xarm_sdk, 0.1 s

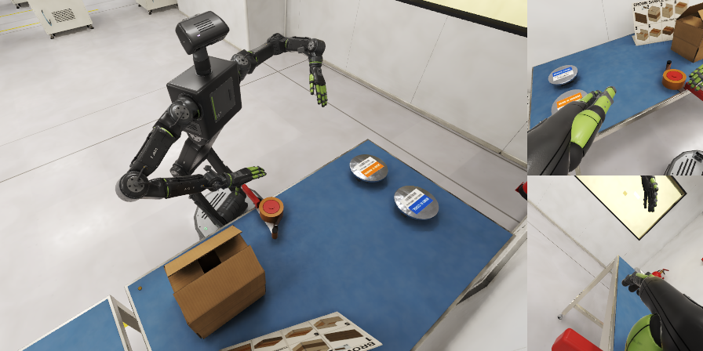R 297 -145 887, 23 32 -92, 38 84 39, 96, tips 15 -31 112, 21 124 112, 4 124 113, -12 125 110, -29 121 89. L 366 299 1109, -30 -33 -89, -85 52 9, 29, tips 56 -104 74, 27 -144 97, 4 -153 102, -18 -144 98, -39 -120 89. Base. Camera 773 -808 1851, -34 57 -75, 87 49 -3
right.set_servo_cartesian([297.3, -145.4, 886.7, 157.2, 4.1, 154.3])
right.set_gripper_position(850)
right.move_thumb(15.2, -30.9, 111.7)
right.move_index(21.5, 124.2, 112.3)
right.move_middle(4.1, 124.3, 113.5)
right.move_ring(-12.3, 125.1, 110.0)
right.move_little(-29.3, 120.6, 88.7)
left.set_servo_cartesian([366.3, 299.3, 1109.1, 174.0, -26.0, -119.2])
left.set_gripper_position(261)
left.move_thumb(55.8, -104.1, 74.1)
left.move_index(26.5, -143.6, 96.8)
left.move_middle(3.8, -153.5, 102.1)
left.move_ring(-17.9, -144.3, 97.8)
left.move_little(-39.3, -120.4, 88.5)
base.move(0.0, 0.0, 0.0)

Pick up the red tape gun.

right.set_servo_cartesian([290.5, -143.8, 886.3, 156.3, 4.2, 154.0])
right.move_thumb(15.4, -30.9, 111.6)
right.move_middle(4.2, 123.6, 114.0)
right.move_ring(-12.3, 124.3, 109.4)
right.move_little(-29.2, 120.2, 89.1)
left.set_servo_cartesian([365.9, 299.2, 1109.3, 174.0, -26.0, -119.2])
left.set_gripper_position(256)
left.move_thumb(55.8, -103.7, 74.2)
left.move_index(26.3, -143.3, 97.0)
left.move_middle(4.0, -153.0, 102.4)
left.move_ring(-17.5, -144.7, 97.6)
left.move_little(-40.0, -123.1, 85.0)
base.move(-0.1, 0.0, 0.0)
